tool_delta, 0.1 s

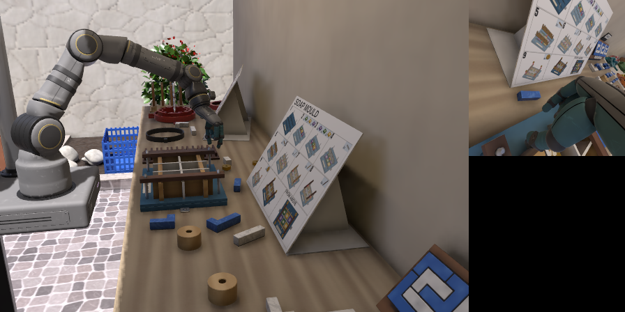R -62 371 1234, 0 100 2, 62 1 -79, 21, tips 13 16 104, 13 62 105, 5 36 62. Base. Camera 490, 0 32 95, 100 0 0

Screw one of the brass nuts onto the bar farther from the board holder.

R555470509499500482504t500497500i500503500m500500501 B500500500
